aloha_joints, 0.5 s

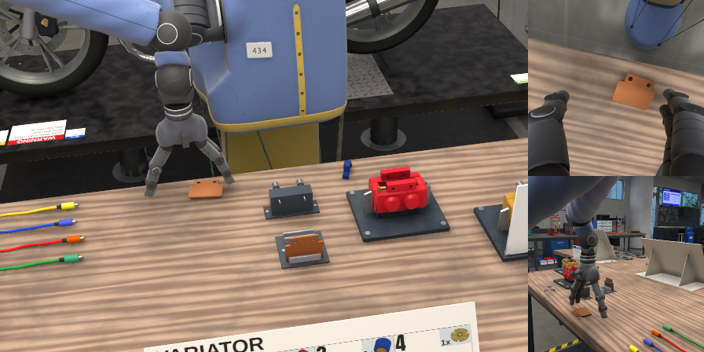R joints 141 50 -130 139 -69 21 75, 513 -282 45, 0 0 -100, -11 99 0, 152, tips 0 -91 177, 15 90 179, -15 90 179. Torso joints 648. Camera 1875 -271 1034, -80 9 -59, 16 99 -6
[2.468, 0.878, -2.274, 2.431, -1.201, 0.371, 1.314, 1.00, 0.000, -0.091, 0.177, 0.015, 0.090, 0.179, -0.015, 0.090, 0.179, 0.648]

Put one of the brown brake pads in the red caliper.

[2.453, 0.859, -2.257, 2.436, -1.189, 0.370, 1.438, 0.86, 0.000, -0.076, 0.176, 0.015, 0.074, 0.178, -0.015, 0.074, 0.178, 0.648]
